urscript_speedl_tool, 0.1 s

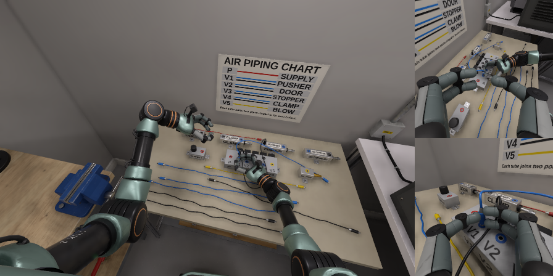R 154 707 499, -53 14 84, 84 -3 54, 4, tips 0 -14 132, 12 6 132, -12 8 131. L 19 503 479, 85 50 14, 17 0 -99, 22, tips 0 20 129, 12 -19 131, -12 -19 131. Base. Camera 770, 0 75 66, 100 0 0

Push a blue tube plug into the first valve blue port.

speedl(in_tool([-0.019, -0.004, 0.006, 0.00, 0.00, 0.00]), a=5) # right
rq_move(255) # right
set_thumb([0.000, 0.000, 0.000]) # right
set_index([0.000, 0.000, 0.000]) # right
set_middle([0.000, 0.000, 0.000]) # right
speedl(in_tool([0.001, 0.003, -0.003, 0.00, 0.00, 0.00]), a=5) # left
rq_move(211) # left
set_thumb([0.000, 0.000, 0.000]) # left
set_index([0.000, 0.000, 0.000]) # left
set_middle([0.000, 0.000, 0.000]) # left
set_base([0.000, 0.000, 0.00])
